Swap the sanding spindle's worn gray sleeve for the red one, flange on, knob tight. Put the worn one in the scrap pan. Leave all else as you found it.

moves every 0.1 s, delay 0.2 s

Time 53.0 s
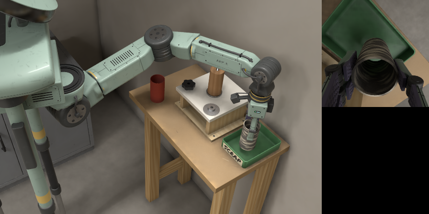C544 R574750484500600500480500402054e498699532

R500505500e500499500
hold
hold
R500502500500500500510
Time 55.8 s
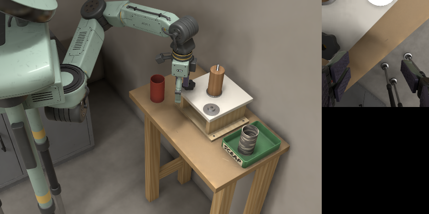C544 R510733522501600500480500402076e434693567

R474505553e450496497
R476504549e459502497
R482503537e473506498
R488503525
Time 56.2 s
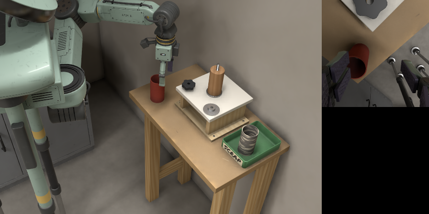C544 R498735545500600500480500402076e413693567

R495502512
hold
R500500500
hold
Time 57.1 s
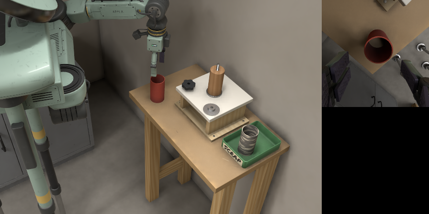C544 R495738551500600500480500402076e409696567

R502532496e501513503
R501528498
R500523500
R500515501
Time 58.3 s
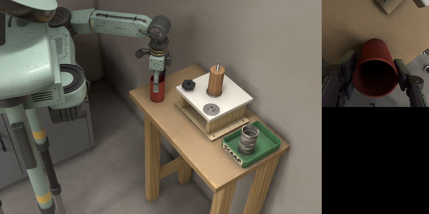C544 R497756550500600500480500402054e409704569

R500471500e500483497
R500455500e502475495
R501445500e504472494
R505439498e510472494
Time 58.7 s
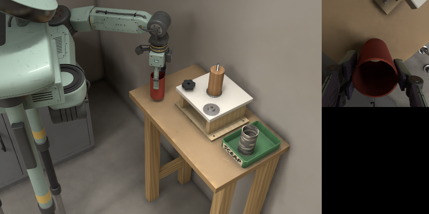C544 R497747550500600500480500402053e409698567

R510440496e517470493
R520443492500500500500e527467491
R531448487e538468490
R541456482e551478491
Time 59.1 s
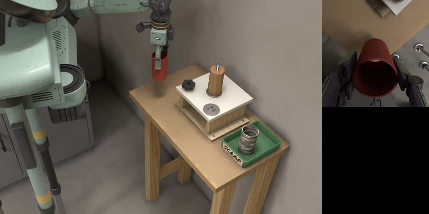C544 R500721549500600500480500402053e417684564

R548461480e558481488
R550466480e559485484
R551469479
R553477477
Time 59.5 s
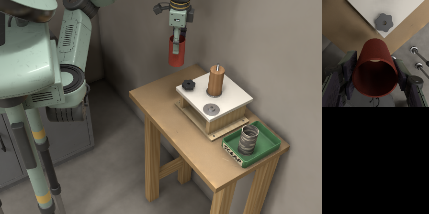C544 R518701541500600500480500402053e441675559

R554486477
R545498482e542496477
R533509487e528500485
R519517493e513506497
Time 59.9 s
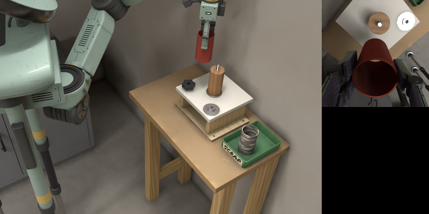C544 R543692531499600500480500402053e464672548

R508521497e503509505
R502515500e498506505
hold
hold
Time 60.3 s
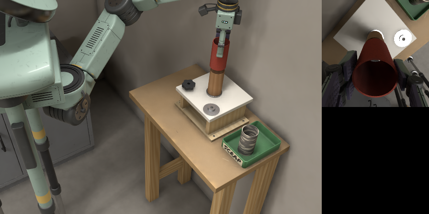C544 R548699529500600500480500402053e467674548

hold
R500503500
R500506500
R500508500
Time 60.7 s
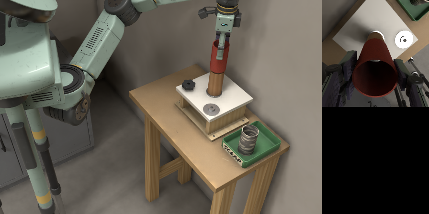C544 R548700529500600500480500402053e467674548

R500509500
R500510500
R500510500
R500506500
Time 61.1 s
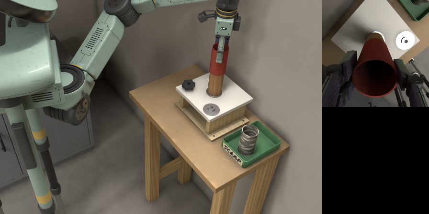C544 R548704529500600500480500402053e466676550

hold
hold
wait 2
R500511500
R500523500
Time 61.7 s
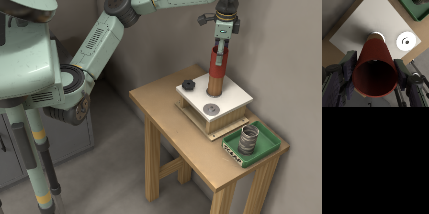C544 R548706529500600500480500402053e466677550

R500533501e496512510
R500536501e496513510
R500531500e498513508
R501525500e499511506
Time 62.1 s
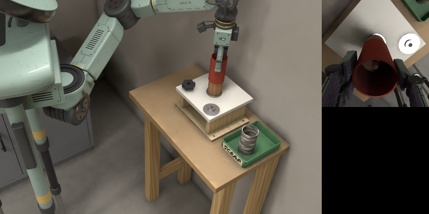C544 R548716529500600500480500402054e465682554

R501517500
R500510500
R499505500
hold
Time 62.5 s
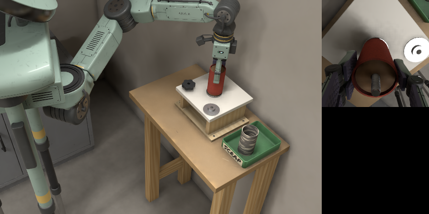C544 R548727529500600500480500402054e464686556

hold
R500502500500500501508
hold
R500501500500500500500
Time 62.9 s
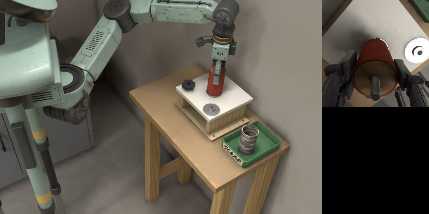C544 R548727529500600500480500402055e464686556

hold
R500497500500500500508
R500488500
R500477500
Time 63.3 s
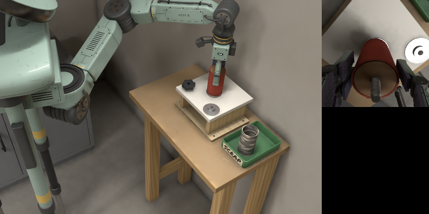C544 R548727529500600500480500402063e464686556

R500466500e502484491
R500461499500500500471e503481488
R499466495e503483489
R498476489e502488492
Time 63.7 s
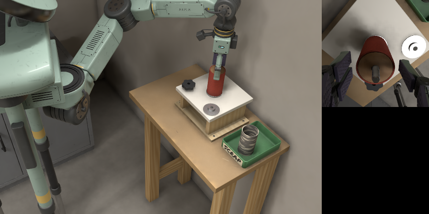C544 R548716529500600500480500402070e465680553

R495488477e502492494
R492497465e501494495
R491503460e501496496
R491508461e503498497
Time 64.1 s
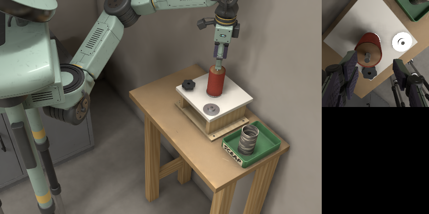C544 R546707521500600500480500402044e466676550

R494521472e503506502
R496534484e501512507
R499544495e499518511
R500546499e499520511
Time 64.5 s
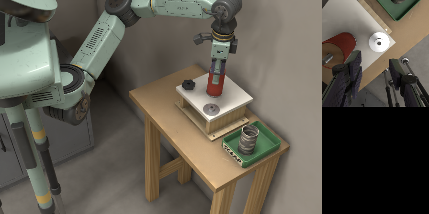C544 R543714507500600501480501402041e468678550

R500539500e500518509
R500526500e500512506
R500512500
hold
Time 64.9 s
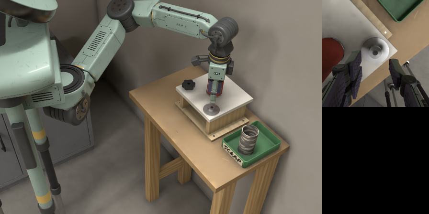C544 R543731506500600500480500402041e468685554

hold
hold
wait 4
R500507500
R500513501
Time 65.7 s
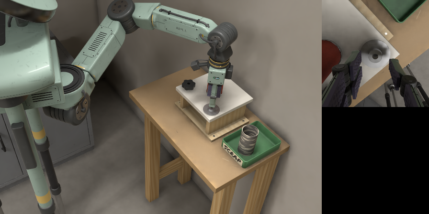C544 R543733506500600500480500402041e468685554

R500516501
R500515500
R500511500
R500507500500500500473
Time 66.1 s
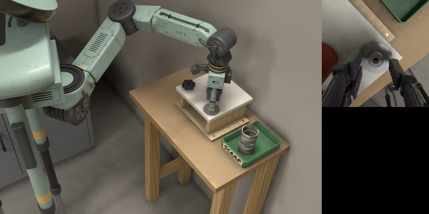C544 R543739506500600500480500402041e468689555

R500505500
R500503500
hold
hold
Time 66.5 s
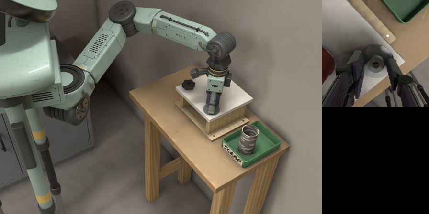C544 R543742506500600500480500402024e468690556

hold
R500489500e498492498
R500476500e497486496
R500461500e498482493
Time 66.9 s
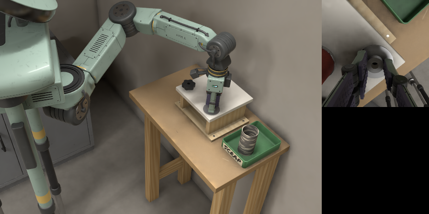C544 R543739507500600500480500402023e468689555

R500452500e499480491
R500446500e500477488
R500446501e501478487
R501455505e500482489
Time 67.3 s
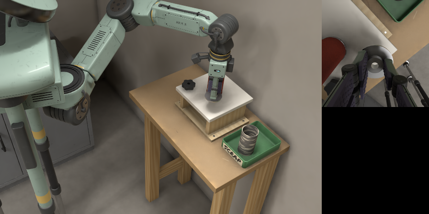C544 R543720507500600500480500402023e467680551

R503466513e499487492
R506481527e497496499
R509491539e496502503
R509498542e497505505
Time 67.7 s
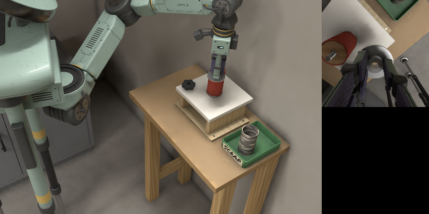C544 R544705513500600500480500402023e467674548

R508502537e497505505
R505507523
R502511512
R501508505
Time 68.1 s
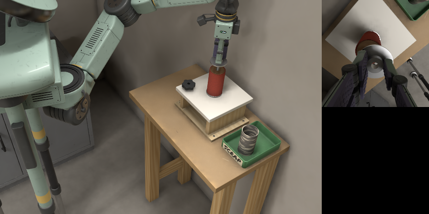C544 R547705528500600500480500402023e466677550

hold
R500500499
hold
hold
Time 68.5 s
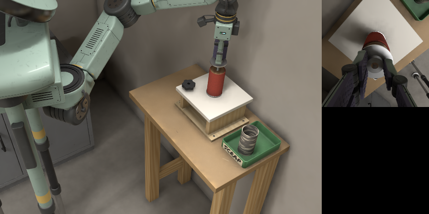C544 R548707529500600500480500402023e466678551

hold
R500501499
R500503499
R501505500
R500506500
hold
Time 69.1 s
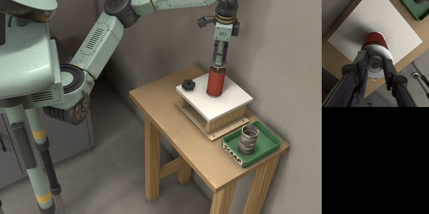C544 R548708529500600500480500402023e466678551

R500501500
hold
hold
R500508500
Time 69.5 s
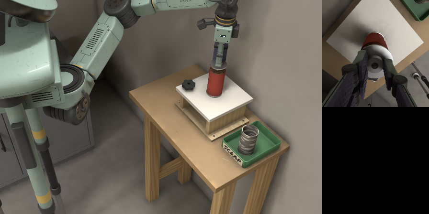C544 R548710529500600500480500402023e466679552

R500515500
R500514500
R500507500
R500503500
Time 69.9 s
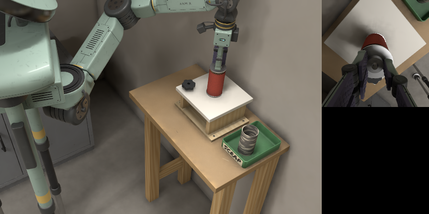C544 R548715529500600500480500402023e466681553

hold
hold
hold
R500500500500500500510
R500500500500500500509
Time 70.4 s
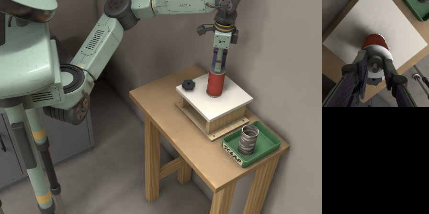C544 R548715529500600500480500402023e466682554

hold
hold
hold
hold
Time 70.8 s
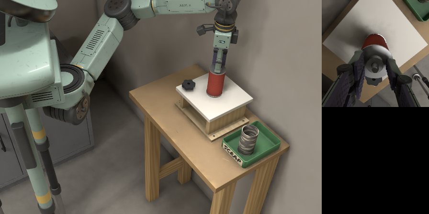C544 R548715529500600500480500402032e466682554

R500493500500500500506e499494497
R499482500e499489494
R495478501500494500530
R487483504500485500500
R477491507500474500500
